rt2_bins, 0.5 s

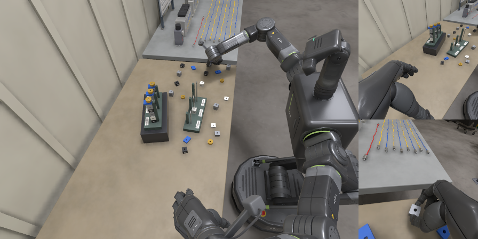R 501 -522 28, 35 -23 -91, -55 -83 0, 9, tips 15 28 124, 15 62 125, 6 44 71, -10 40 63, -21 39 57. L 436 483 335, -22 -37 -90, -87 50 0, 96, tips 15 12 123, 21 -106 124, 4 -106 125, -13 -107 122, -28 -104 102. Base. Camera 432 637 871, 17 -61 -77, -98 -18 -8

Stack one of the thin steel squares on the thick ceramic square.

0 111 203 166 128 127 152 255 128 128 128 128 128 128 128 128 125 128 128 125 127 129 126 128 128 128 128 128 128 0 128 128 128 128 128 128 128 128 128 128 128 128 128 128 128 128 128 128
